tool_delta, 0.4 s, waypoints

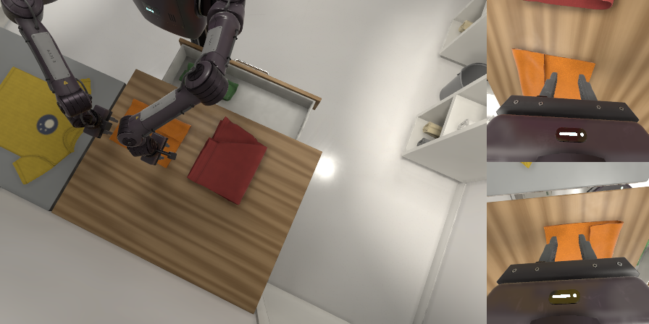R -526 1092 362, 7 99 14, 42 -16 90, 42. L -312 1093 260, 6 99 14, -42 16 -89, 41. Base. Camera 2011, 0 98 19, 100 0 0

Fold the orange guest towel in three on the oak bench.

R501476539518500500500 L504529538482500500500 B500500500
